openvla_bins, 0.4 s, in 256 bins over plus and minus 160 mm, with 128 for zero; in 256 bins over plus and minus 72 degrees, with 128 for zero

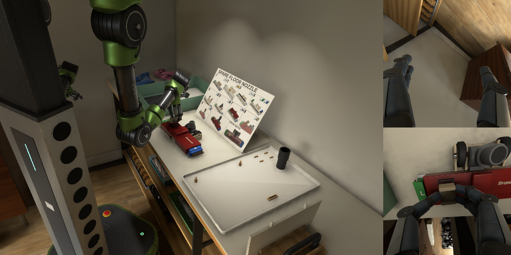R -90 -49 1322, -1 86 51, 53 44 -73, 23, tips 0 -19 143, 12 21 146, -12 21 146. L -682 -128 1441, -15 49 86, -53 69 -49, 126, tips 0 75 145, 12 -74 147, -12 -74 147. Base. Camera 1529, 2 -85 -53

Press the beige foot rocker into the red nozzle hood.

127 132 132 127 129 127 17 128 128 128 128 128 128 128 128 128 128 128 128 128 128 128 255 128 128 128 128 128 128 128 128 128 128 128 128
